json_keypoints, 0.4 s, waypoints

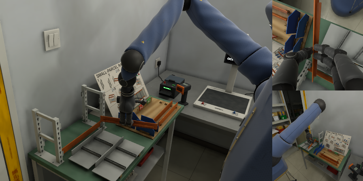R 643 -58 119, 7 -22 -97, -31 92 -23, 0, tips 0 -21 179, 15 -3 168, -15 -3 169. Base. Camera 150 787 769, 43 -79 -44, -86 -51 6
{"arm": {"points": [635.1, -30.7, 235.2, 646.3, -66.8, 120.9, 640.2, -48.3, 116.2], "thumb": [0.0, -21.0, 178.8], "index": [15.2, -3.3, 167.9], "middle": [-15.2, -3.4, 168.7]}, "base": [0.0, 0.0, 0.000]}

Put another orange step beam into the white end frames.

{"arm": {"points": [657.8, 67.8, 227.9, 687.4, 40.6, 114.4, 673.3, 54.1, 109.2], "thumb": [0.0, 5.5, 166.0], "index": [15.2, -15.3, 161.1], "middle": [-15.2, -14.4, 162.5]}, "base": [0.0, 0.1, 0.000]}
